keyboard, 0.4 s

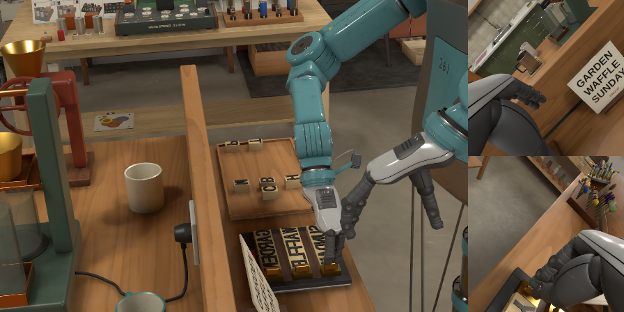R 142 799 1169, -1 100 0, 10 0 -99, 0, tips 14 41 124, 24 46 124, 5 46 123. L 187 541 867, 0 100 0, 100 0 2, 96, tips 15 12 123, 21 -106 124, 4 -106 125. Base. Camera 853, -2 44 90, 100 5 0

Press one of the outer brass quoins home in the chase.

R> a7 r18 thumb 0 -4 2 index 1 5 2 middle 0 1 1
